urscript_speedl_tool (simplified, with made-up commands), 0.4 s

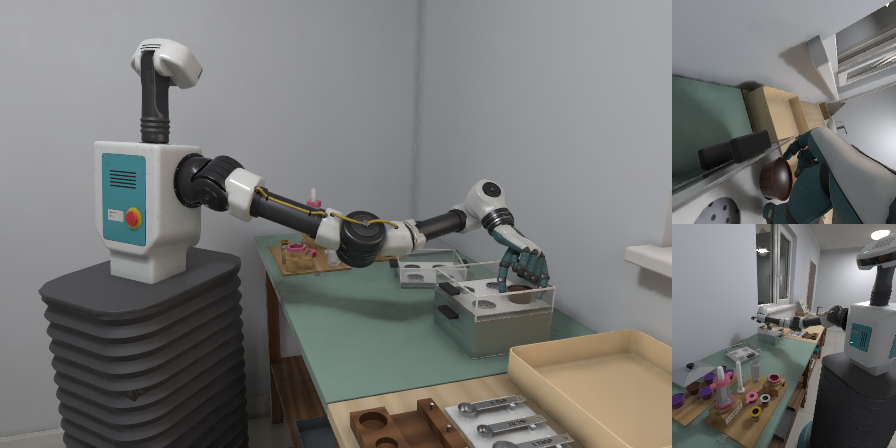R 390 403 989, -19 91 -37, 74 -12 -66, 41, tips 15 8 124, 15 85 125, 6 44 70, -10 41 62, -22 40 55. Base. Camera 521, 0 25 97, 100 1 0

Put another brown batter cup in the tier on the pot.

speedl(in_tool([-0.024, -0.016, -0.130, -0.03, 0.03, -0.10]), a=5)
rq_move(145)
set_thumb([0.000, 0.000, 0.000])
set_index([0.000, 0.000, 0.000])
set_middle([0.000, -0.001, 0.004])
set_ring([0.000, 0.000, 0.003])
set_little([-0.001, 0.000, 0.004])
set_base([0.000, 0.000, 0.000])
